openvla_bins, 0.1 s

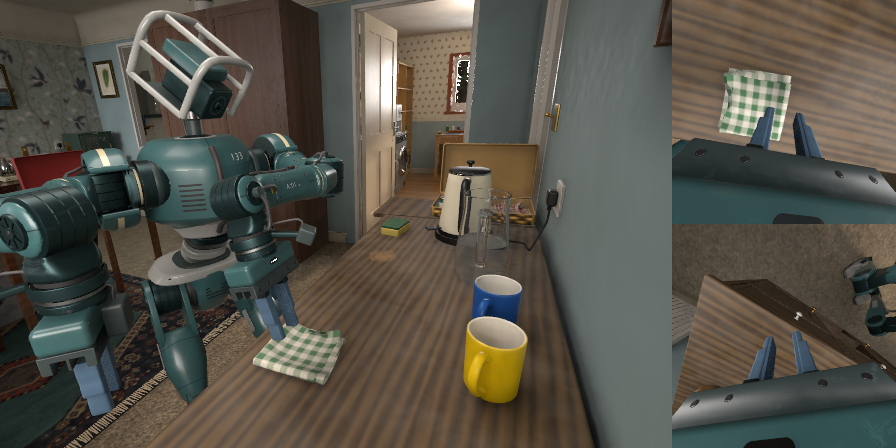R -270 195 405, 5 95 31, -34 -28 90, 25. L -81 157 542, 29 94 20, -42 31 -85, 28. Base. Camera 413, -4 -95 -32

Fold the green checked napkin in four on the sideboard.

128 128 128 128 128 128 57 128 143 131 128 128 128 71 128 128 128
